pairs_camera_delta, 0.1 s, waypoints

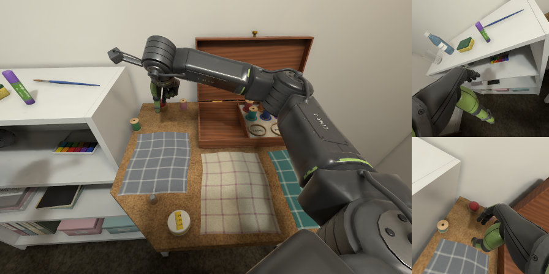R -153 -109 590, -21 71 68, 2 -69 73, 41, tips 15 19 124, 24 75 126, 6 75 125, -10 40 66, -21 39 59. L -462 43 307, 0 73 68, 52 58 -62, 96, tips 15 12 123, 21 -106 124, 4 -106 125, -13 -107 122, -28 -104 102. Base. Head -31 43. Camera 428, 0 -73 -68

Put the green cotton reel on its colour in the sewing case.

R: position x=-80 y=+7 z=+7 rotation rx=+0.2 ry=-0.3 rz=+0.0 grip=+1 thumb thumb_x=+0 thumb_y=+0 thumb_z=+0 index index_x=+0 index_y=+0 index_z=+0 middle middle_x=+0 middle_y=+0 middle_z=+0 ring ring_x=+0 ring_y=+0 ring_z=+0 little little_x=+0 little_y=+0 little_z=+0 | L: position x=+0 y=+0 z=+0 rotation rx=+0.1 ry=+0.0 rz=+0.0 | base forward=+0 left=+0 turn_left=+0.0 | head pan=+0.7 tilt=+0.2
